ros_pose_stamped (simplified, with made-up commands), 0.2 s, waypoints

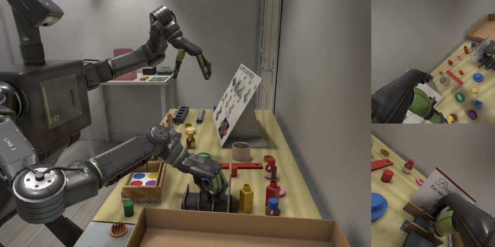R 590 -57 860, 25 2 -97, 96 12 25, 10, tips 15 34 124, 24 60 125, 6 60 126, -10 40 66, -21 39 60. L 454 240 1133, 0 0 -100, -100 0 0, 96, tips 15 12 123, 21 -106 124, 4 -106 125, -13 -107 122, -28 -104 102. Base. Camera 711 -730 1306, -26 91 -33, 96 27 -3
right_pose: {position: {x: 0.5904, y: -0.0568, z: 0.8597}, orientation: {x: 0.657, y: 0.742, z: 0.093, w: 0.089}}
right_gripper: {position: 0.0102}
right_thumb: {thumb_x: 0.0154, thumb_y: 0.0344, thumb_z: 0.1243}
right_index: {index_x: 0.0240, index_y: 0.0596, index_z: 0.1250}
right_middle: {middle_x: 0.0060, middle_y: 0.0596, middle_z: 0.1256}
right_ring: {ring_x: -0.0096, ring_y: 0.0401, ring_z: 0.0661}
right_little: {little_x: -0.0209, little_y: 0.0389, little_z: 0.0601}
left_pose: {position: {x: 0.4542, y: 0.2399, z: 1.1329}, orientation: {x: 0.707, y: -0.707, z: 0.000, w: 0.001}}
left_gripper: {position: 0.0960}
left_thumb: {thumb_x: 0.0151, thumb_y: 0.0120, thumb_z: 0.1231}
left_index: {index_x: 0.0211, index_y: -0.1056, index_z: 0.1242}
left_middle: {middle_x: 0.0040, middle_y: -0.1062, middle_z: 0.1253}
left_ring: {ring_x: -0.0125, ring_y: -0.1069, ring_z: 0.1215}
left_little: {little_x: -0.0281, little_y: -0.1044, little_z: 0.1022}
base: {forward: 0.0000, left: 0.0000, turn_left: 0.000}

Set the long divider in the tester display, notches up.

right_pose: {position: {x: 0.5900, y: -0.0563, z: 0.8575}, orientation: {x: 0.657, y: 0.743, z: 0.093, w: 0.089}}
right_gripper: {position: 0.0103}
right_thumb: {thumb_x: 0.0152, thumb_y: 0.0336, thumb_z: 0.1245}
right_index: {index_x: 0.0240, index_y: 0.0597, index_z: 0.1249}
right_middle: {middle_x: 0.0060, middle_y: 0.0602, middle_z: 0.1256}
right_ring: {ring_x: -0.0097, ring_y: 0.0402, ring_z: 0.0660}
right_little: {little_x: -0.0207, little_y: 0.0389, little_z: 0.0600}
left_pose: {position: {x: 0.4543, y: 0.2398, z: 1.1329}, orientation: {x: 0.707, y: -0.707, z: -0.001, w: 0.000}}
